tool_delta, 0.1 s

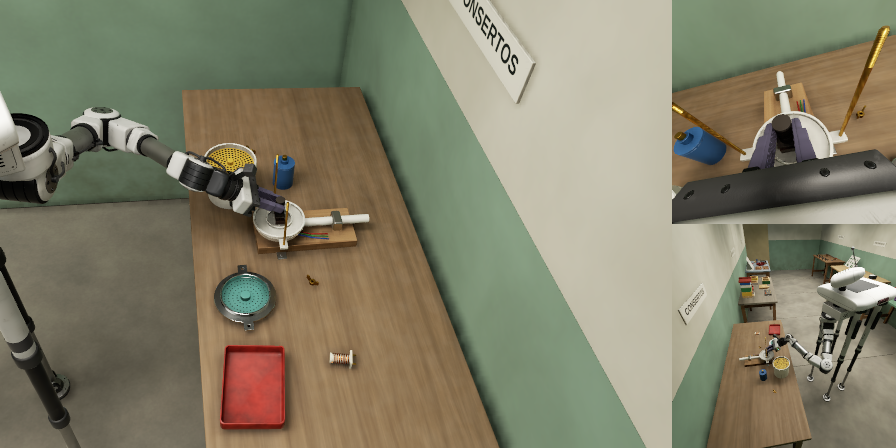R -8 1081 1054, 85 50 18, 20 1 -98, 22. Base. Camera 1200, 9 73 68, 99 -13 0

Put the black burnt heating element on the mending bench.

R521500472496495503478 B500500500
